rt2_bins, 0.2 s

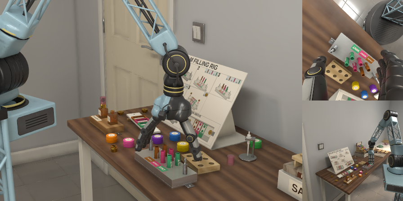R 330 -455 895, -1 6 -100, -24 97 6, 152, tips 0 -92 177, 30 91 178, 0 90 179, -30 91 178. Base. Camera -731 -1222 1452, 75 59 -30, 62 -79 0

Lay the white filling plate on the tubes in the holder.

0 129 129 140 127 129 127 7 128 133 127 128 123 128 128 123 128 128 123 128 128 128 128
